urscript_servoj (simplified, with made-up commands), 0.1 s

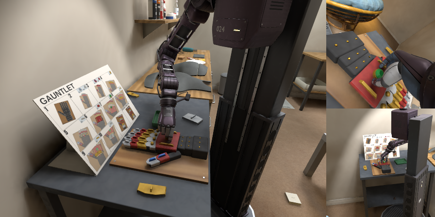R joints 7 44 -61 117 20 -45 10, 288 -55 64, 0 -1 -100, 57 82 -1, 22, tips 13 15 105, 13 63 105, 5 37 61, -8 34 53, -18 33 47. Torso joints 835. Base. Camera 605 393 478, -47 -75 -47, -85 53 2
servoj([0.1211, 0.7612, -1.0564, 2.0407, 0.3509, -0.7882, 0.1702])
rq_move(186)
set_thumb([0.013, 0.015, 0.105])
set_index([0.013, 0.063, 0.105])
set_middle([0.005, 0.037, 0.061])
set_ring([-0.008, 0.034, 0.053])
set_little([-0.018, 0.033, 0.047])
set_torso([0.835])
set_base([0.000, 0.000, 0.0000])

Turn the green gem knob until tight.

servoj([0.5263, 0.8235, -1.4225, 1.9141, 0.9797, -0.6506, -0.5016])
set_thumb([0.012, 0.016, 0.105])
set_middle([0.005, 0.037, 0.062])
set_ring([-0.008, 0.035, 0.055])
set_little([-0.017, 0.032, 0.048])
set_base([0.000, 0.000, -0.0002])
